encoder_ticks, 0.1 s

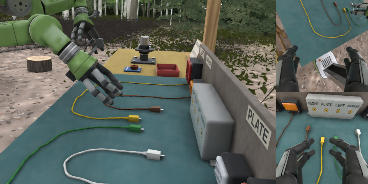R joints -15 -39 52 84 5 -58 116, 533 -114 83, 74 6 -67, 11 -99 4, 39, tips 18 -28 147, 18 28 146, -18 28 146, -18 -28 146. L joints 56 -46 82 66 154 154 141, 337 327 139, 33 -53 -78, -43 -82 38, 126, tips 18 74 147, 18 -74 147, -18 -74 147, -18 74 147. Torso joints 801. Base. Camera 660 -821 335, -8 94 -32, 99 10 4
1882,1601,2644,2999,2107,1393,3368,39,18,-28,147,18,28,146,-18,28,146,-18,-28,146,2689,1529,2984,2796,3797,3796,3648,126,18,74,147,18,-74,147,-18,-74,147,-18,74,147,801,0,0,2048

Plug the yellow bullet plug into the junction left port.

1853,1626,2625,2977,2018,1406,3501,40,18,-28,147,18,28,147,-18,28,147,-18,-28,147,2689,1530,2983,2796,3797,3796,3648,126,18,74,147,18,-74,147,-18,-74,147,-18,74,147,801,0,0,2048
